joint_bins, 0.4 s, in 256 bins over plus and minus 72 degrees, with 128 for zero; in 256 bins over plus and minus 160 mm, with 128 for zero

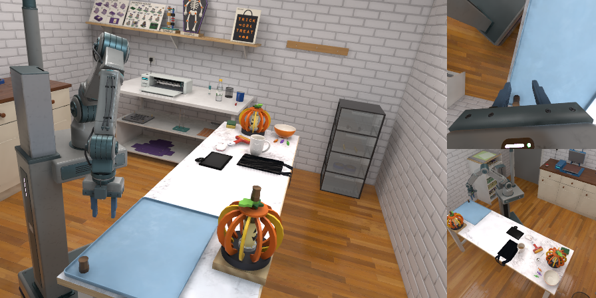R joints 93 39 -23 103 21 42 4, -115 -479 128, -1 1 -100, 75 -66 -1, 45. Torso joints 567. Base. Camera -511 -1304 738, 69 62 -38, 70 -71 11

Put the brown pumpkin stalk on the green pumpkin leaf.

145 146 133 98 128 138 111 103 128 128 128 128
